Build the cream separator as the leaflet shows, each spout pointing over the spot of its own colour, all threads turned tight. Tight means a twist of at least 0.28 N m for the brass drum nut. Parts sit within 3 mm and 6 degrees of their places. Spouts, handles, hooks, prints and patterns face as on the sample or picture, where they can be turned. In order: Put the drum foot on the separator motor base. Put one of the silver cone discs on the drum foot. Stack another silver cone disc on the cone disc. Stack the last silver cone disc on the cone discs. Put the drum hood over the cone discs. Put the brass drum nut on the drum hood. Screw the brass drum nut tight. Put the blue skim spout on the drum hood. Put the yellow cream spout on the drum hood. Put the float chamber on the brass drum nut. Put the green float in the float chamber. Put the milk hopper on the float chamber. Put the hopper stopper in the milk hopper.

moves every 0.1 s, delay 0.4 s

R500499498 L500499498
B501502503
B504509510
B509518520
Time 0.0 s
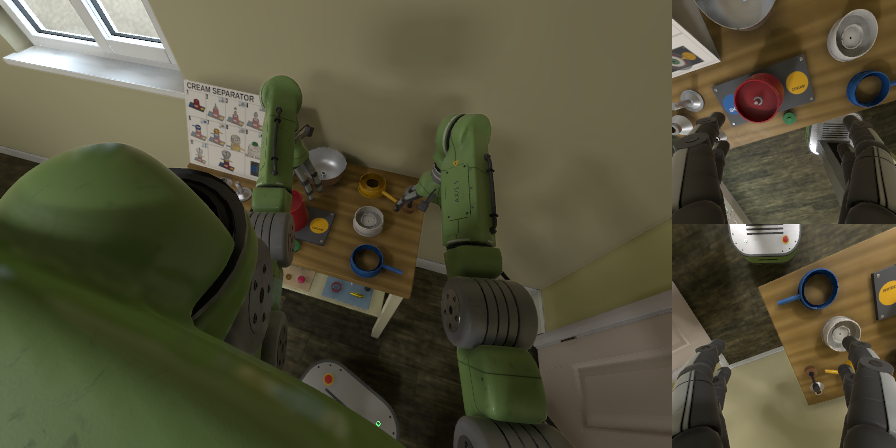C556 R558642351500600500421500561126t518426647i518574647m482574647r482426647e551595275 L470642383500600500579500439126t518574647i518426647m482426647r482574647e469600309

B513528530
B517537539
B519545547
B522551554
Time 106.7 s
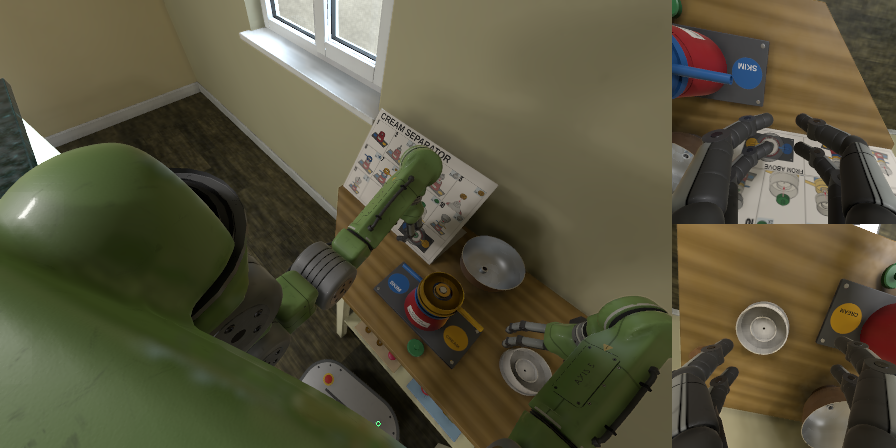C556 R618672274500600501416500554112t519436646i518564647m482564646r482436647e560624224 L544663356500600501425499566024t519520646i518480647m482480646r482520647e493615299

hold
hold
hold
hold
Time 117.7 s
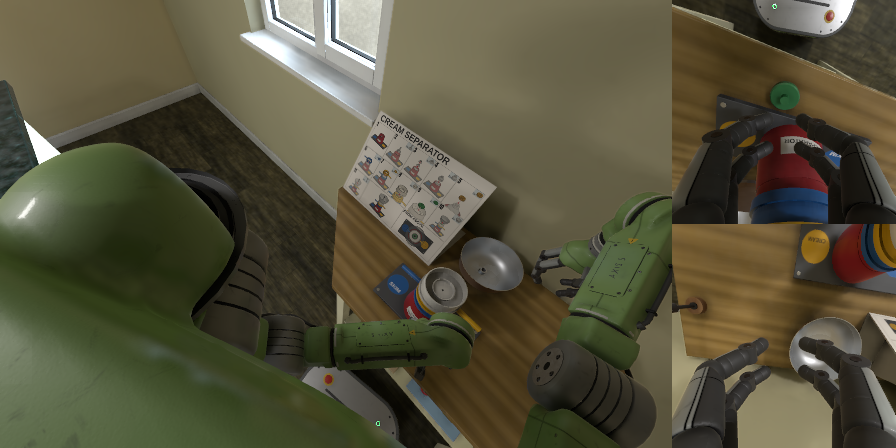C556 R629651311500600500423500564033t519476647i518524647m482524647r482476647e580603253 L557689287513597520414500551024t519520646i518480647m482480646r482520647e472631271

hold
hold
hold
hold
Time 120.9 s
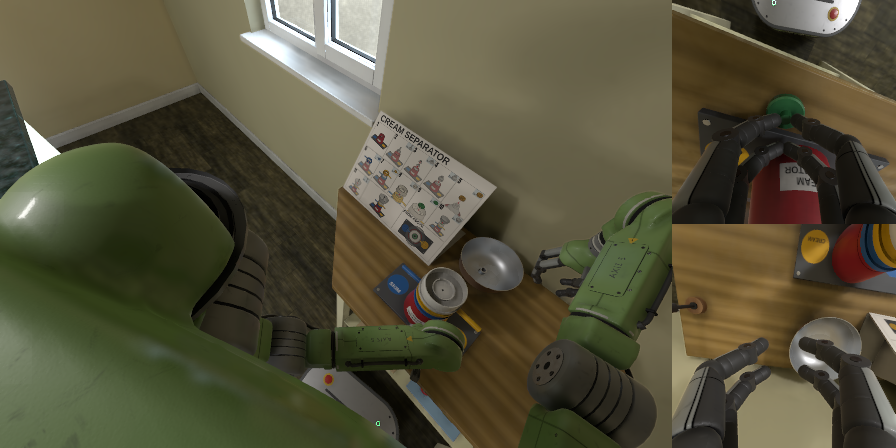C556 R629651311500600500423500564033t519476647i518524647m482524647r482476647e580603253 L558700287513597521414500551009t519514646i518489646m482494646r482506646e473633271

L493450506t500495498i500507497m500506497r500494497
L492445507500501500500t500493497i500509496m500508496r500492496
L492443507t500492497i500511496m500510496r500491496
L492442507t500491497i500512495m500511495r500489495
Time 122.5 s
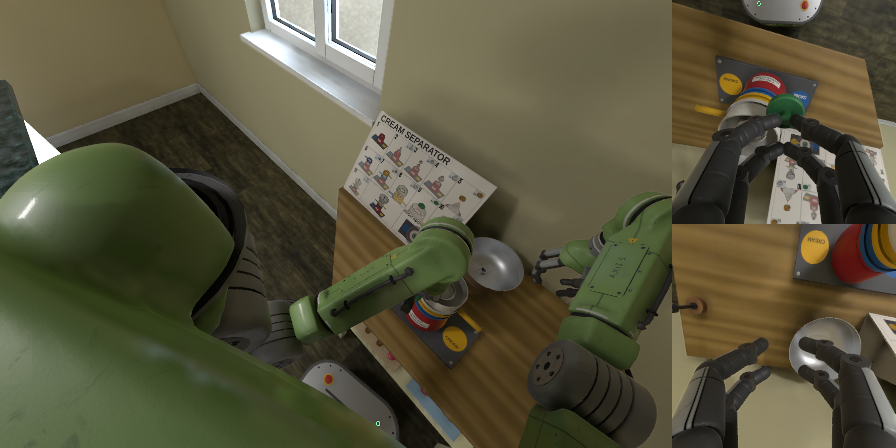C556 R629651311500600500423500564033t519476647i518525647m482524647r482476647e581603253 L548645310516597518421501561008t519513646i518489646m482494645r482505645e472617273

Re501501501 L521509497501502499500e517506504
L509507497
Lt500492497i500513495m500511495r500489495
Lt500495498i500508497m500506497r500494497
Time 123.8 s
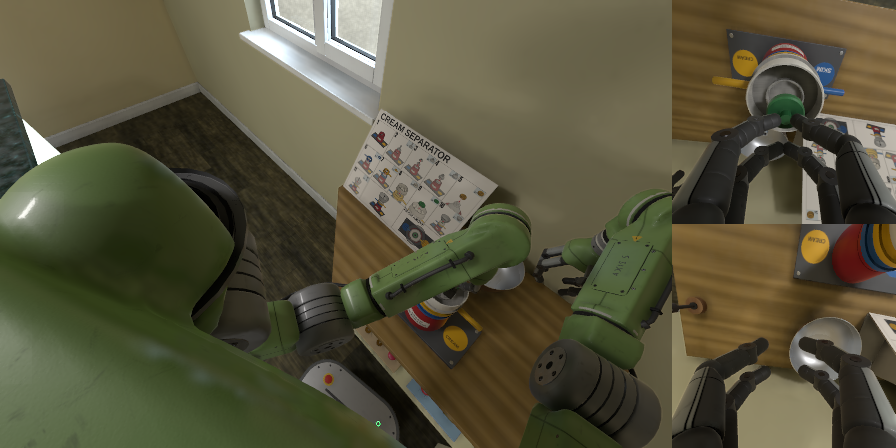C556 R629649311500600500423500564033t519476647i518525647m482524647r482476647e580601253 L570644313517597518427500568009t519514646i518489646m482494645r482506646e492615279

L499500499
hold
L499502499
L498506498
L498510498
L499514499
L499514500
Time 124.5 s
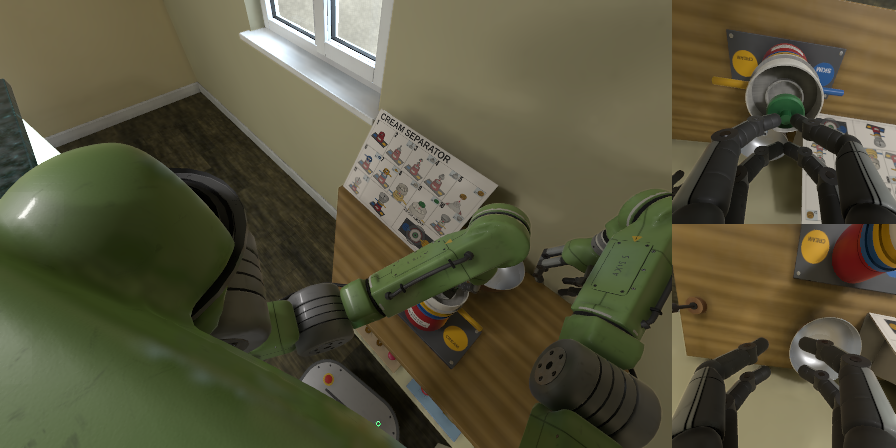C556 R629649311500600500423500564033t519476647i518525647m482524647r482476647e580601253 L570644313517597518427500568009t519514646i518489646m482494645r482506646e492615279

L499511499
L499508499
L499505499
L499503500
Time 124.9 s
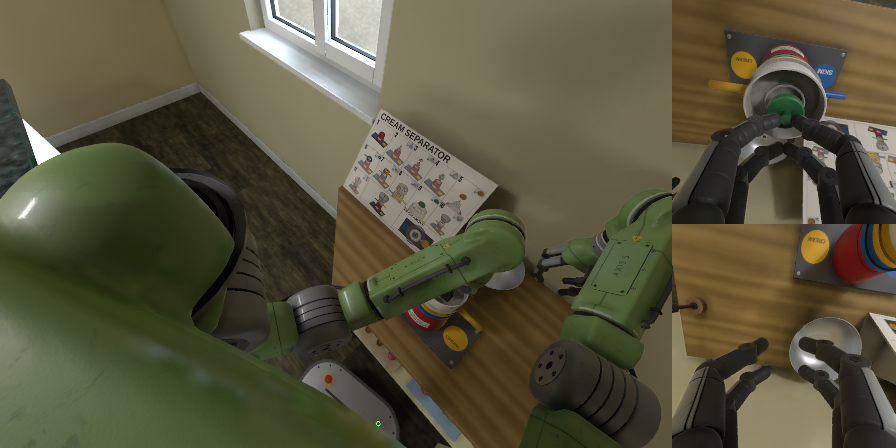C556 R629649311500600500423500564033t519476647i518525647m482524647r482476647e580601253 L569648313517597518427500568009t519514646i518489646m482494645r482506646e491617279

hold
hold
hold
R498502503501501499500 Lt500498499i500503499m500503499r500497499
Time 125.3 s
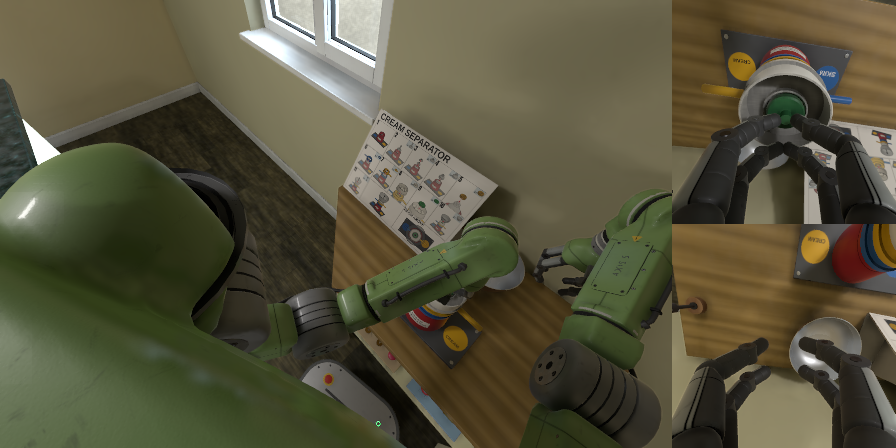C556 R629649311500600500423500564033t519476647i518525647m482524647r482476647e580601253 L570652312517597518427500568009t519514646i518489646m482494645r482506646e490618278

R497505507502501498500 Lt500499500i500501500m500501500r500499500
R496507511502501498500 L499499499t500501500i500499500m500499500r500501500
R496509512503501498500 L499498499t500502500i500498500m500498500r500502500
R496511515503502497500e497505503 Lt500502500i500498500m500498500r500502500
R495513516504502497500 L499497500t500503500i500497500m500497500r500503500
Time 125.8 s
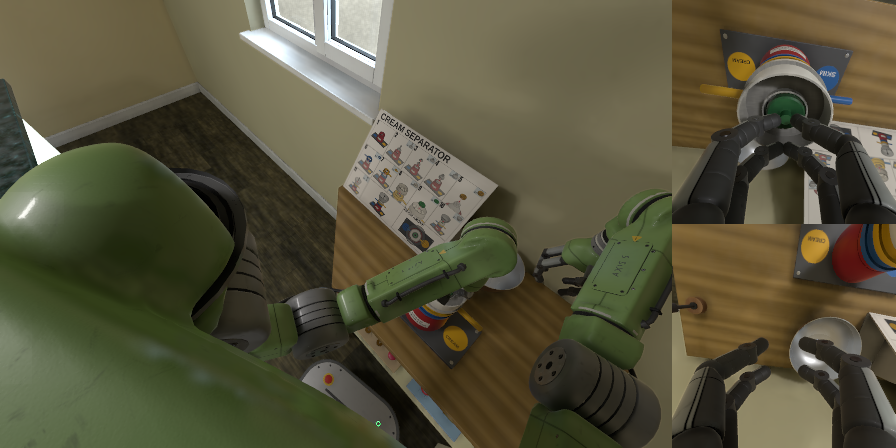C556 R629649312500600500423500564033t519476647i518525647m482524647r482476647e580602253 L570653313517597518427500568009t519514646i518489646m482494646r482506646e490619278

R494513518504502496500 Lt500504500i500495500m500491500r500509500
R494513518504502496500 L499497499t500502500m500491500r500510500
R494513519505502496500 L498494499
R495514519505502496500 L498490500
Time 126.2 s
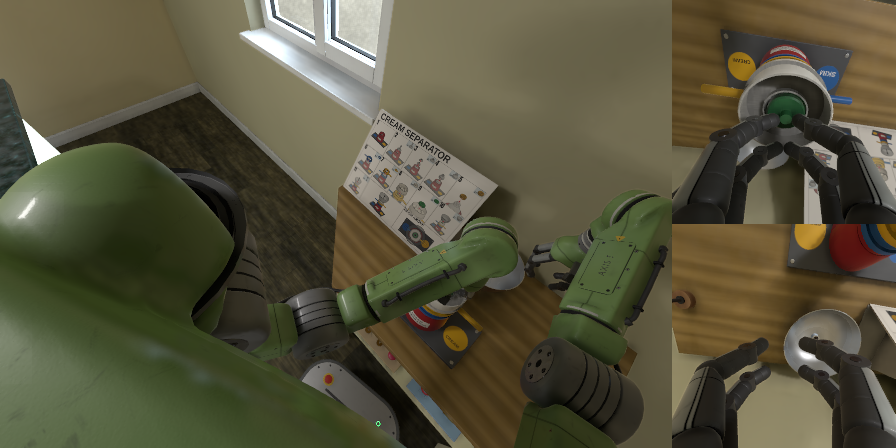C556 R628654317503600504424500565033t519476647i518525647m482524647r482476647e579605254 L570652312517597518427500568013t519516646i518487646m482492646r482508646e490618278

R495515518504502496500 L498486504i500499500
R495514519504502496500 L499485510500501500500
R495514519505502496500 L497489525500502500500
R494515519505502496500 L496495539500503500500
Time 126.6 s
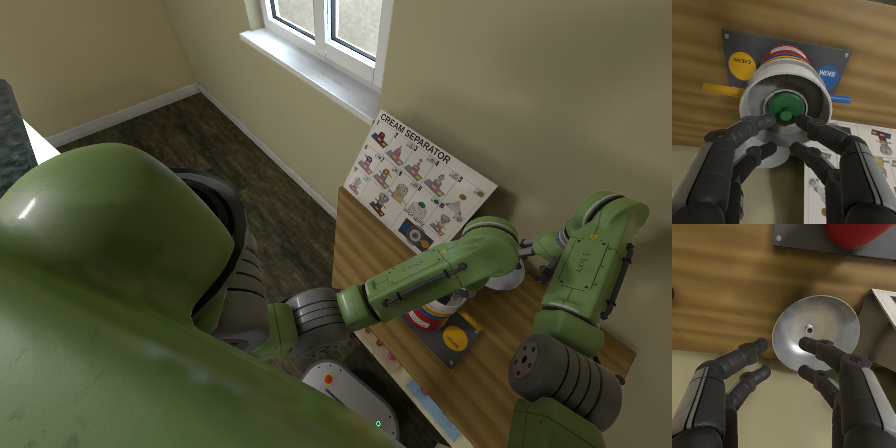C556 R626659325509599509426500568033t519476647i518525647m482524647r482476647e577608256 L570651312517597518427500568021t519519646i518482646m482483646r482517646e490618278

R495514518504502496500 L494500548500503500500
R495513517504502497500 L494500551500503500500
R495512515503502497500 L493500551500503500500
R496510512503502497500 L493499550501504500500
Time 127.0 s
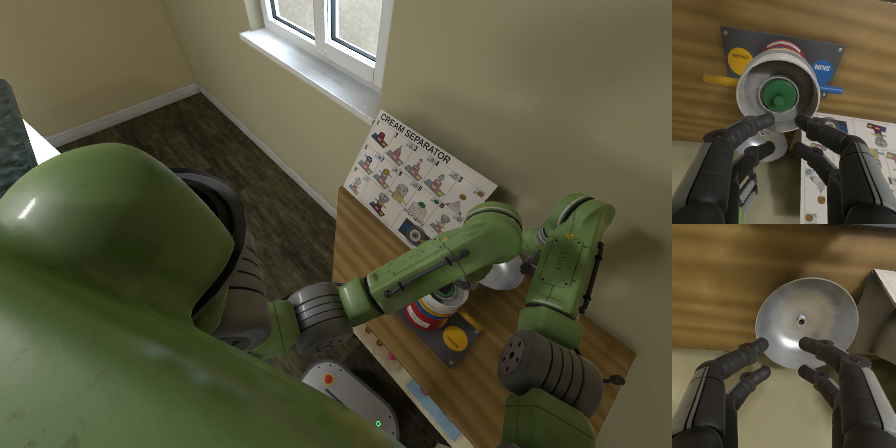C556 R624666333514598514428500570033t519476647i518525647m482524647r482476647e575612259 L569646317518597518428500569021t519519646i518482646m482482646r482518646e492616281

R497510509 L494500547501504499500
R498509506502500499500 L495501541
R499508503501500499500 L497505528501502500500
R499507500e500499502 L498509516e504506510
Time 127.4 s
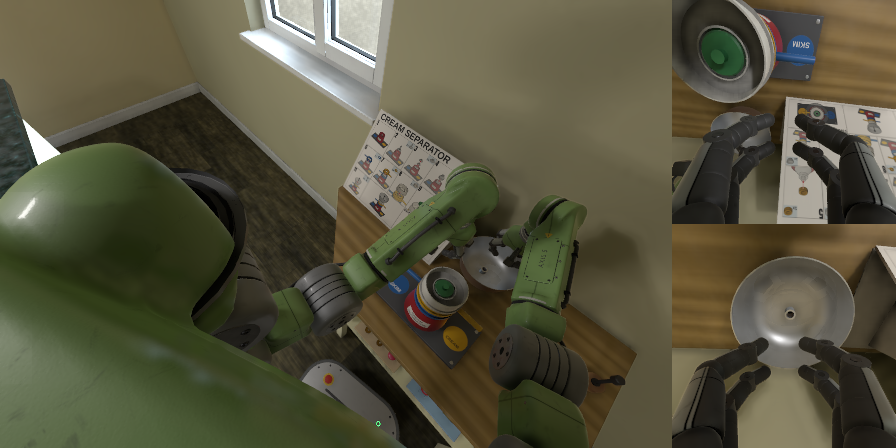C556 R623672340519597518431500572033t519476647i518525647m482524647r482476647e573613261 L567646338518597516431501572021t519519646i518482646m482482646r482518646e496615289

R499503499 L499507505
L499502501
hold
hold
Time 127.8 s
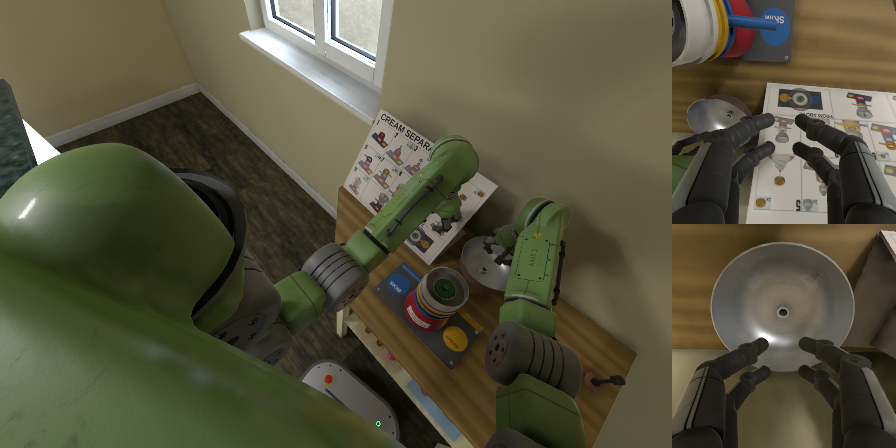C556 R622676343521596520431500573033t519476647i518525647m482524647r482476647e573614262 L565647355519597516434501575021t519519646i518482646m482482646r482518646e498613297

hold
L499500499
R500501499
R500510499
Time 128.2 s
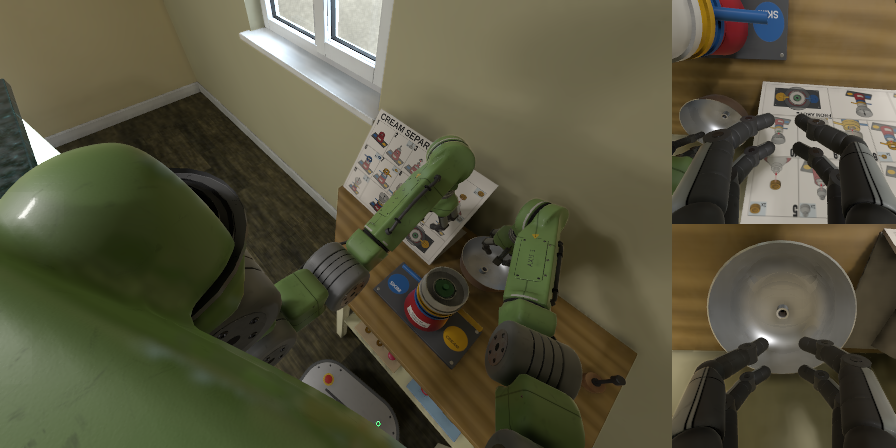C556 R622677343521596520431500573033t519476647i518525647m482524647r482476647e572614262 L565649356519597516434500575021t519519646i518482646m482482646r482518646e499615298

R500521499501501500500
R500532499
R500537499
R500535499
R499527499
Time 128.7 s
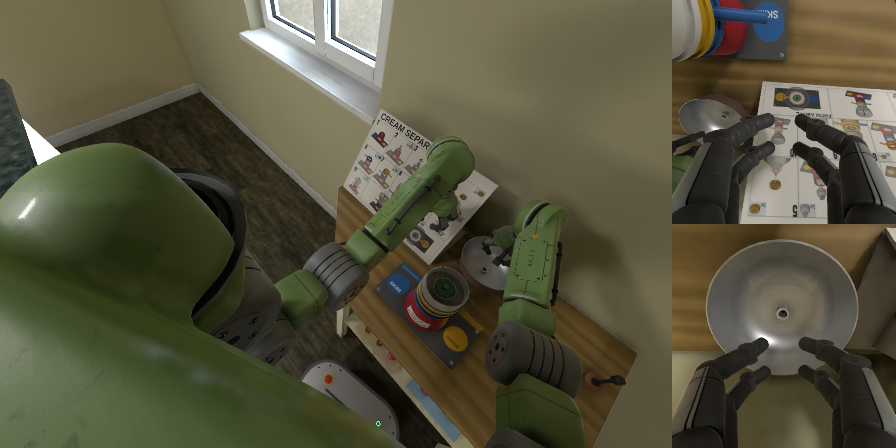C556 R622678344521596520431500573033t519476647i518525647m482524647r482476647e573614263 L565649356519597516434500575021t519519646i518482646m482482646r482518646e499615298

R499517499
R499510498t500503500i500497500m500497500r500503500
R499504499t500509500i500491500m500492500r500508500
Rt500512500i500488500m500488500r500512500
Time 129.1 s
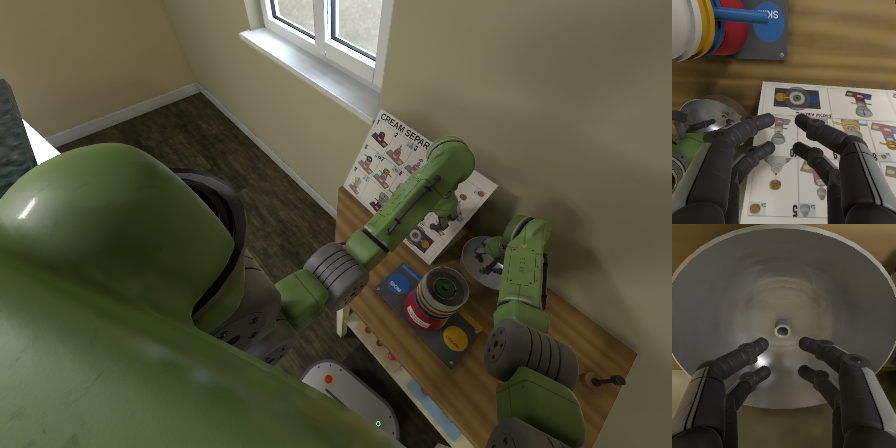C556 R623691344521596520432500573033t519476647i518525647m482524647r482476647e574616264 L565649356519597516434500575021t519519646i518482646m482482646r482518646e499615298

R499500499t500503499i500496499m500496499r500504499
Rt500509496i500486494m500486494r500514494
Rt500518490i500472485m500475486r500525486
Rt500525486i500464478m500467480r500533480
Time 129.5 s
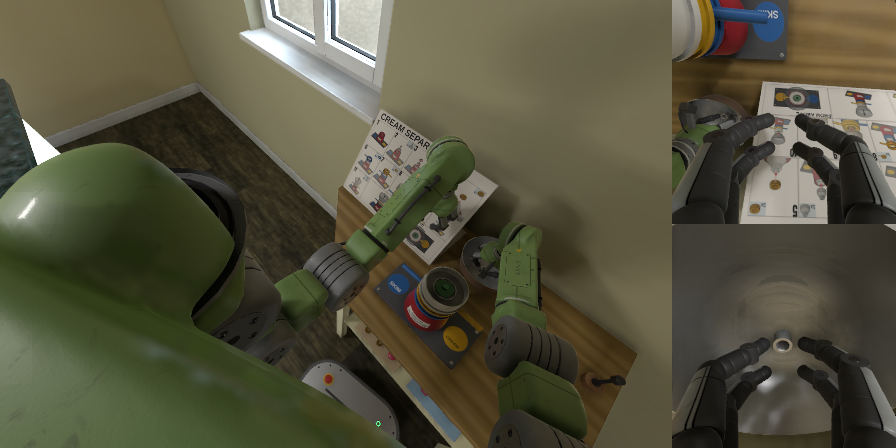C556 R623698344522596520432500573027t519479647i518522647m482522647r482478647e574616265 L565649356519597516434500575021t519519646i518482646m482482646r482518646e499615298

Ri500466480m500477486r500523486
Rt499526487i500464479m500476486r500524486
hold
hold
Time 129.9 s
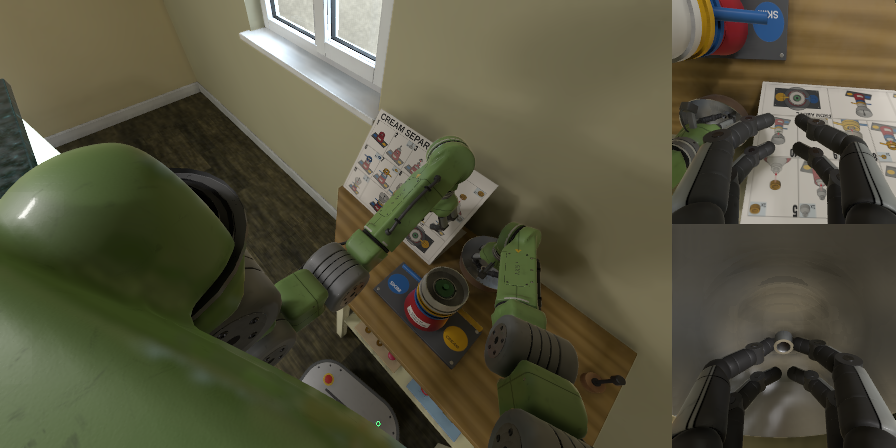C556 R623698344522596520432500573016t519484646i518516646m482511644r482489644e574616265 L565649356519597516434500575021t519519646i518482646m482482646r482518646e499615298

hold
R500497499
hold
hold
